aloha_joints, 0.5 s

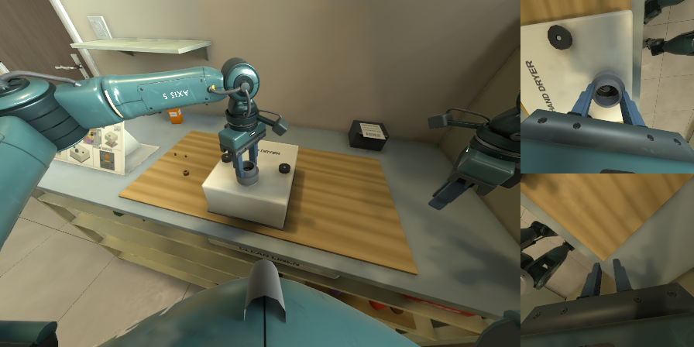R joints 125 82 -108 122 -78 101 -2, 341 -359 208, 1 0 -100, 67 -74 1, 22. L joints 99 21 -90 92 -81 93 -53, 458 44 186, 1 -1 -100, -82 57 -1, 46. Torso joints 498. Base. Head 1 43. Camera 112 1 485, 73 1 -68, 2 -100 0
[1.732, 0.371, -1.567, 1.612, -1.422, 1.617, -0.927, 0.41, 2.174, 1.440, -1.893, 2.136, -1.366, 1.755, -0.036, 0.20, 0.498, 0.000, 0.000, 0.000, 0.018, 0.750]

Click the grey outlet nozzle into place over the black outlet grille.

[1.713, 0.373, -1.605, 1.620, -1.442, 1.573, -0.928, 0.32, 2.173, 1.436, -1.894, 2.133, -1.366, 1.754, -0.036, 0.20, 0.498, 0.000, 0.000, 0.000, 0.019, 0.750]
